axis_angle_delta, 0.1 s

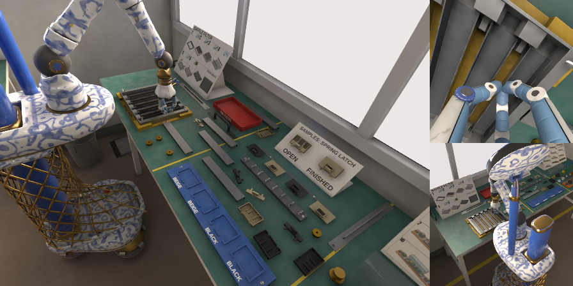R 443 -55 18, -2 1 -100, 1 -100 -1, 0, tips 0 -7 146, 6 5 146, -6 5 146. Base. Camera 90 -990 677, 43 62 -66, 85 -53 6

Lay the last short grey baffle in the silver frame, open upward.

position: 0.0 0.0 0.0; gripper: 0.1; thumb: 0.0 -0.2 0.0; index: 0.1 0.0 0.0; middle: -0.1 0.0 0.0
base: 0.0 0.0 0.0
